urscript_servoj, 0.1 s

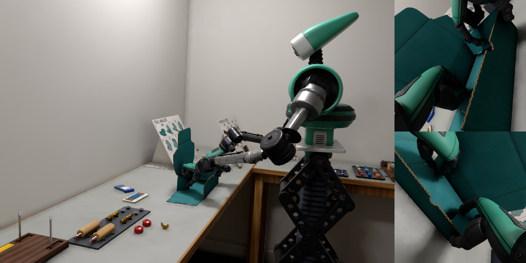R joints 21 17 -50 102 -5 -80 37, 438 -37 851, 1 -21 -98, 98 19 -3, 57, tips 15 12 125, 24 82 125, 8 85 126, -10 40 66, -21 39 60. L joints 29 43 -57 88 54 -13 -23, 520 111 829, 42 -14 -90, -54 75 -37, 0, tips 14 -40 123, 23 -53 125, 6 -52 124, -10 -45 57, -22 -42 51. Torso joints 355. Base. Camera 128 1681 1292, 22 -97 -14, -97 -23 5
servoj([0.3605, 0.2912, -0.8743, 1.7751, -0.0893, -1.3964, 0.6466]) # right
rq_move(103) # right
set_thumb([0.015, 0.012, 0.125]) # right
set_index([0.024, 0.082, 0.125]) # right
set_middle([0.008, 0.085, 0.126]) # right
set_ring([-0.010, 0.040, 0.066]) # right
set_little([-0.021, 0.039, 0.060]) # right
servoj([0.5054, 0.7450, -1.0033, 1.5381, 0.9503, -0.2286, -0.4084]) # left
rq_move(255) # left
set_thumb([0.014, -0.040, 0.123]) # left
set_index([0.023, -0.053, 0.125]) # left
set_middle([0.006, -0.052, 0.124]) # left
set_ring([-0.010, -0.045, 0.057]) # left
set_little([-0.022, -0.042, 0.051]) # left
set_torso([0.355])
set_base([0.000, 0.000, 0.0000])

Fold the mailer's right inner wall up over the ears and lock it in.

servoj([0.3528, 0.3508, -0.8653, 1.7990, -0.0359, -1.3259, 0.5841]) # right
rq_move(144) # right
set_thumb([0.014, 0.014, 0.124]) # right
set_middle([0.005, 0.079, 0.125]) # right
set_ring([-0.009, 0.040, 0.066]) # right
servoj([0.5264, 0.7307, -1.0603, 1.4905, 1.0077, -0.2064, -0.4374]) # left
set_thumb([0.019, -0.066, 0.110]) # left
set_index([0.020, -0.038, 0.118]) # left
set_middle([0.005, -0.042, 0.118]) # left
set_ring([-0.010, -0.043, 0.056]) # left
set_base([0.000, 0.000, 0.0001])
